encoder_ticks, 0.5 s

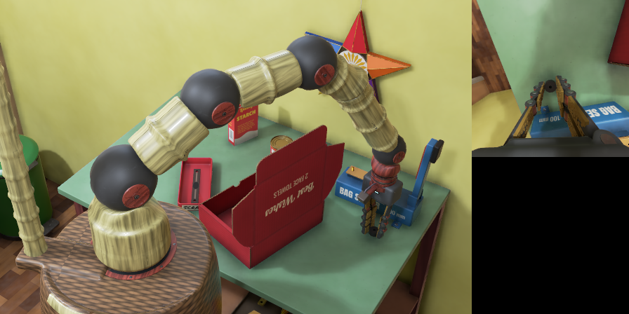R joints 47 58 19 71 1 33 -18, 496 -494 41, 0 1 -100, 48 87 1, 26. Torso joints 456. Base. Camera -898 -463 1425, 74 19 -64, 24 -97 -1
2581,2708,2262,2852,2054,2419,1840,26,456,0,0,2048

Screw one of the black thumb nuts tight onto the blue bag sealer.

2573,2638,2242,2875,2051,2487,1609,18,456,0,0,2048
